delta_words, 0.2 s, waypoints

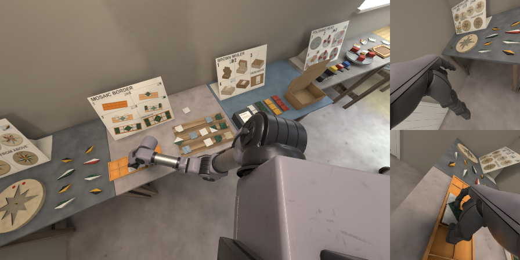R -326 827 228, -1 100 1, -97 0 -22, 26, tips 15 18 109, 23 73 110, 5 45 63, -12 42 56, -28 40 51. L -448 559 -246, 0 100 0, 98 0 -20, 72, tips 15 12 123, 26 -105 125, 5 -44 74, -11 -40 66, -27 -38 60. Base. Head -78 61. Camera 848, 0 88 48, 100 0 0

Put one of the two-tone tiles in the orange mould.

R left 2 down 9 tipaway 0 close 15t502512497i499488495m500500500r500500501l500500501 L right 0t500500500i500501500m500500500r500500500l500500500 B500500500 E501500
